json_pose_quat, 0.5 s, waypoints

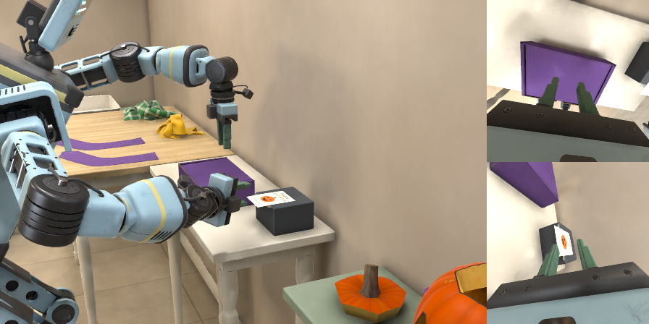R 540 -332 112, 80 57 -20, 24 0 97, 35. L 604 -36 156, 0 0 -100, -3 -100 0, 36. Base. Camera 88 -1473 584, 35 88 -30, 93 -38 -2
{"right": {"position": [0.540, -0.332, 0.112], "rotation": [0.251, 0.403, 0.661, 0.581], "gripper": 0.035}, "left": {"position": [0.604, -0.036, 0.156], "rotation": [0.000, -1.000, 0.015, 0.000], "gripper": 0.036}, "base": [0.000, 0.000, 0.000]}

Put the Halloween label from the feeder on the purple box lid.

{"right": {"position": [0.555, -0.327, 0.089], "rotation": [0.255, 0.407, 0.658, 0.579], "gripper": 0.029}, "left": {"position": [0.605, -0.036, 0.156], "rotation": [0.000, -1.000, 0.016, 0.000]}}
